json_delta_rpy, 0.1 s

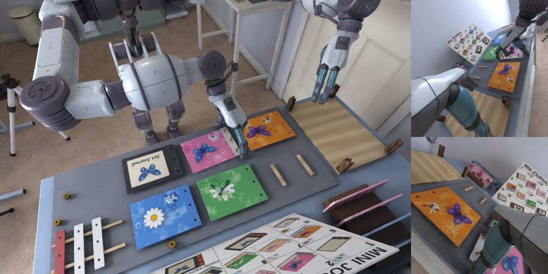R 717 163 823, -1 -5 -100, 99 13 -1, 92, tips 15 -10 152, 30 52 80, 5 152 150. L 733 490 941, -1 0 -100, -72 69 0, 119, tips 22 14 152, 30 -130 154, 6 -130 154. Base. Camera 1129 -100 1449, -56 23 -80, 41 91 -3

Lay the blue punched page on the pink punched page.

{"right": {"position": {"x": 0.2, "y": -1.0, "z": 9.4}, "grip": 0.76, "middle": {"middle_x": 0.9, "middle_y": -0.1, "middle_z": 1.0}}}
